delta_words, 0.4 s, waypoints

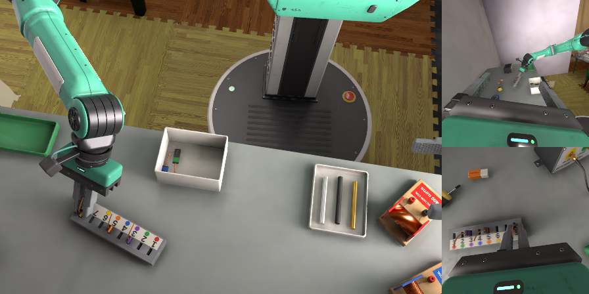R -261 866 289, -26 83 -49, -88 0 47, 11. L 281 580 236, -99 7 11, 13 36 93, 110. Camera 903, 0 90 43, 100 0 0

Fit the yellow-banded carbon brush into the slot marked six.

R right 0 ccw 1 L right 0 tipaway 0
